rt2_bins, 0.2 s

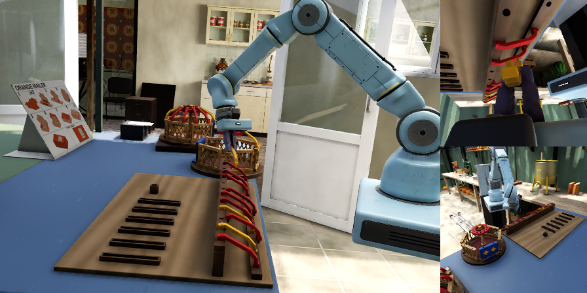R 563 17 145, -28 25 -93, -65 -76 -1, 9. Base. Camera 188 1093 393, 35 -91 -21, -93 -37 7

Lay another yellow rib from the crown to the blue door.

0 141 107 132 127 128 78 255 128 128 128
